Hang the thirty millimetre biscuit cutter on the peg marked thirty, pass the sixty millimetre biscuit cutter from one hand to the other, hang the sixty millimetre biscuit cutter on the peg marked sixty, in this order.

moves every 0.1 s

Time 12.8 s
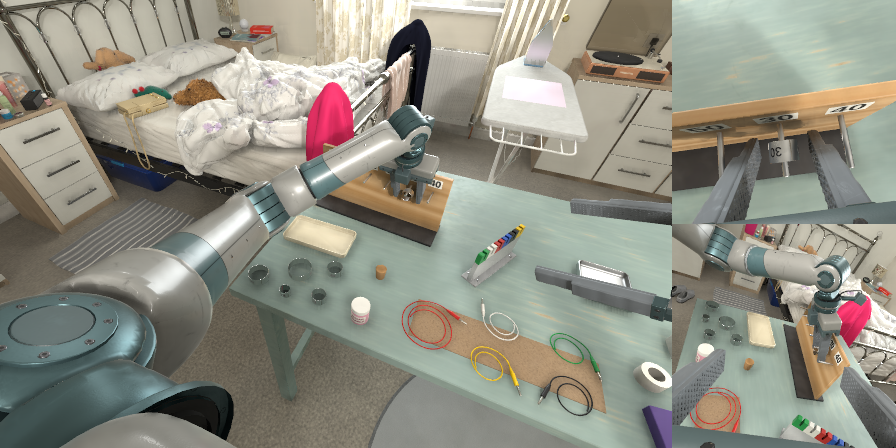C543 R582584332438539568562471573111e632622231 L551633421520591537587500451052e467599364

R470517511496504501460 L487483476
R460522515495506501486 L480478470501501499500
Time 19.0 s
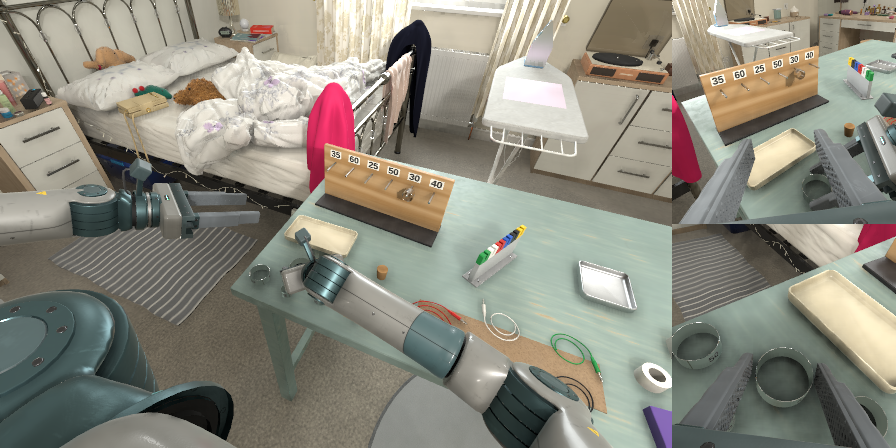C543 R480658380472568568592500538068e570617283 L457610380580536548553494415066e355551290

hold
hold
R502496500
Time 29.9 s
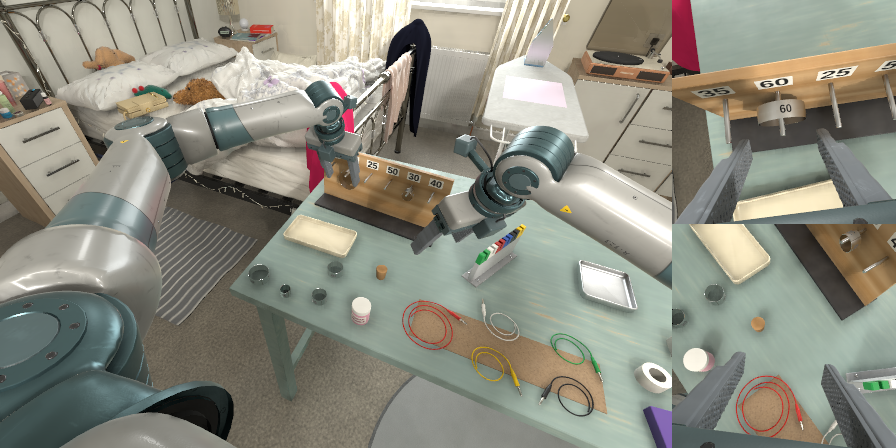C543 R551614359485591538593500536084e625575276 L507626433518592534587501451071e426569368

L484456468499500500500
L485458470
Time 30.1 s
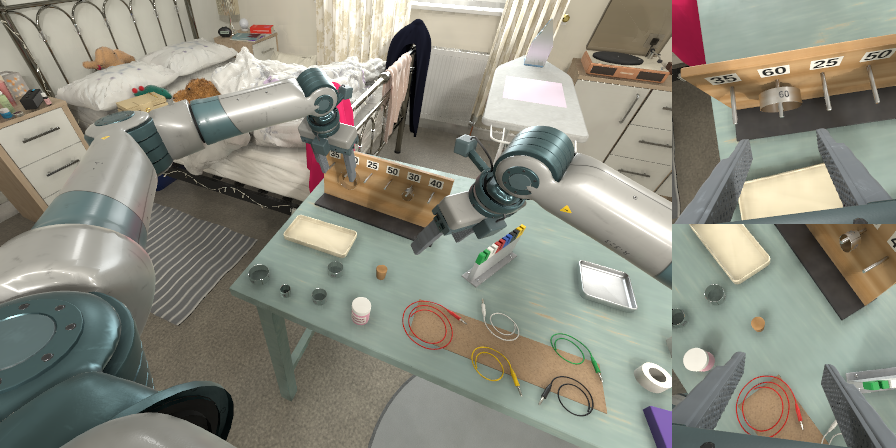C543 R551614359485591538593500536084e625575276 L504619428519592534587501451071e421566366

L488466476
L492475482
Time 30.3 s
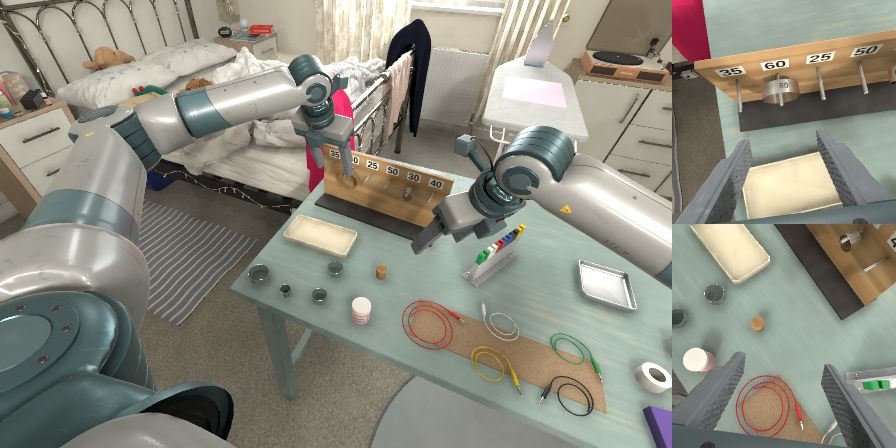C543 R552614359485591538593500536084e625575276 L501613424519592534587500451071e417564365

L497487489
hold
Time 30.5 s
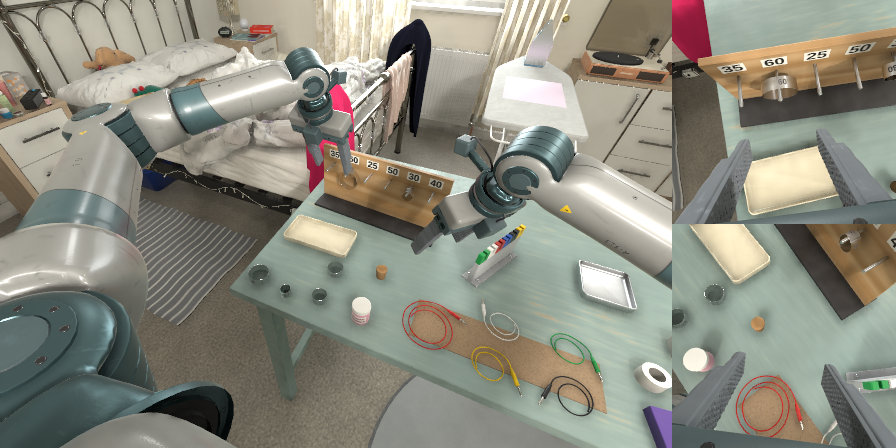C543 R552614359485591538593500536084e625575276 L501610422519592534587500451071e416562365

hold
L501500500
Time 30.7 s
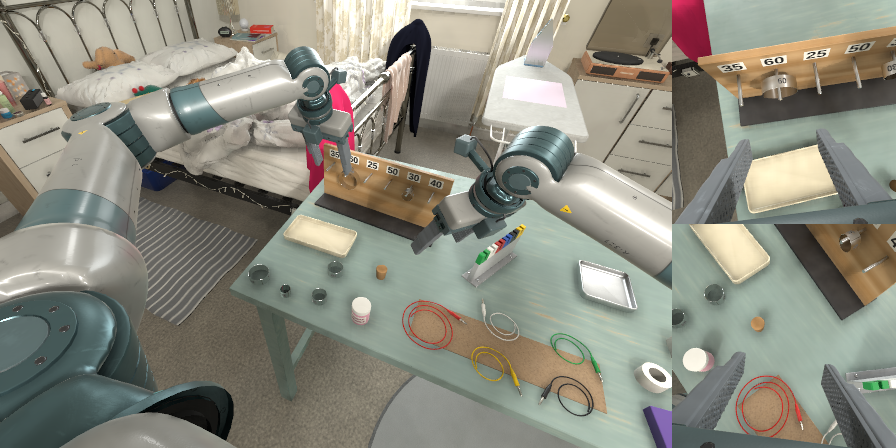C543 R551614359485591538593500536084e625575276 L501610422519592534587500451071e416562364

hold
hold
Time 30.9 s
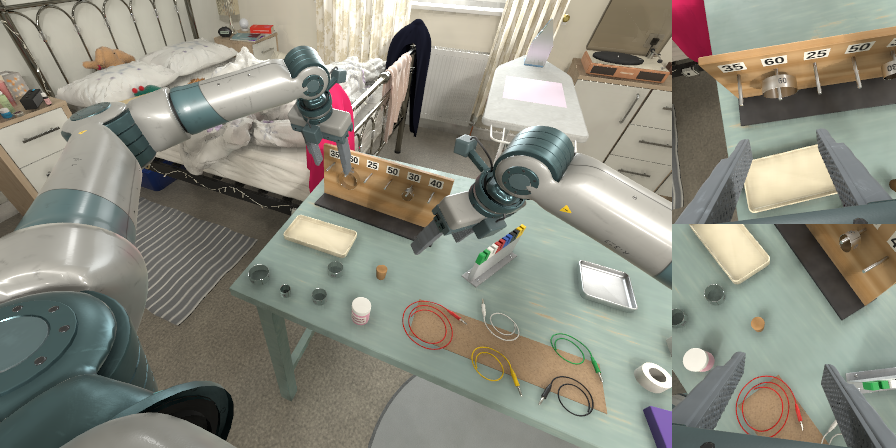C543 R551614359485591538593500536084e625575276 L500610422519592534587500451071e416562364

hold
hold
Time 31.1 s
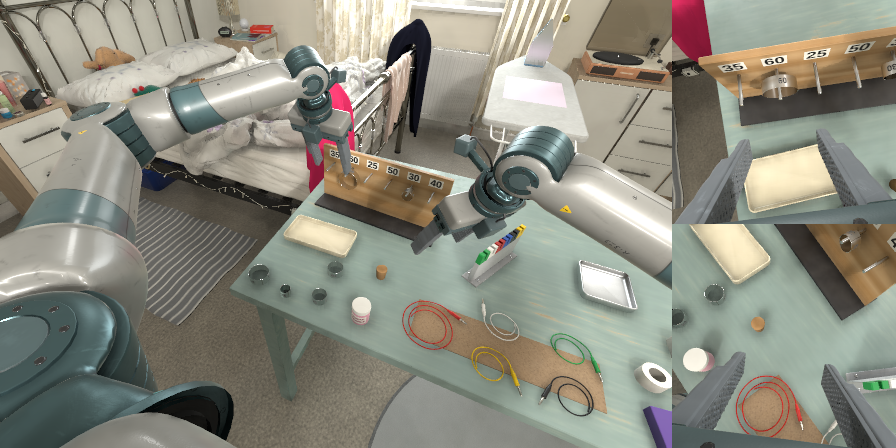C543 R551614359485591538593500536084e625575276 L500610422519592534587500451071e416562364

hold
hold
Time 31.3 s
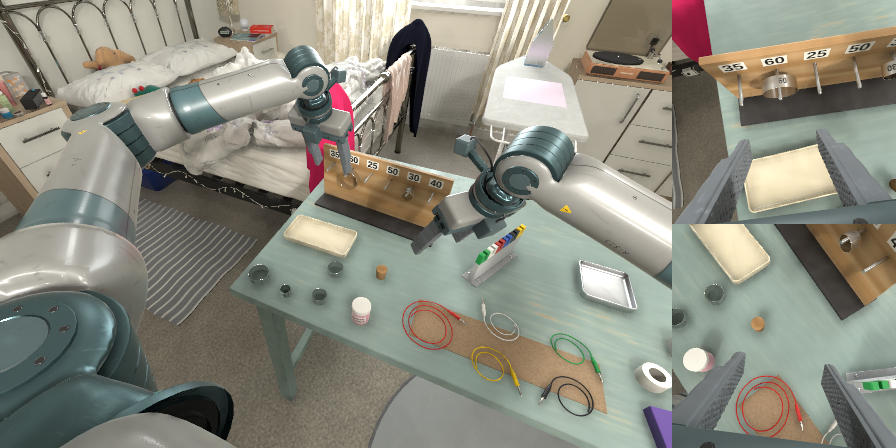C543 R551614359485591538593500536084e625575276 L500610422519592534587500451071e416562364

hold
hold
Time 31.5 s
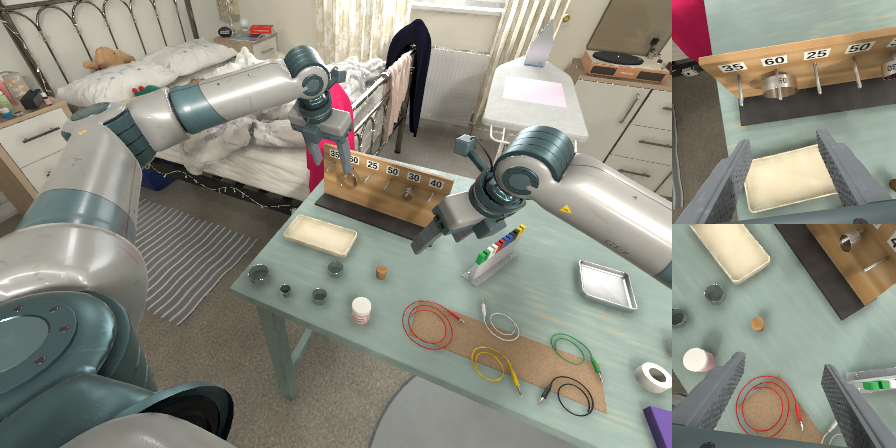C543 R551614359485591538593500536084e625575276 L500610422519592534587500451071e416562364

done
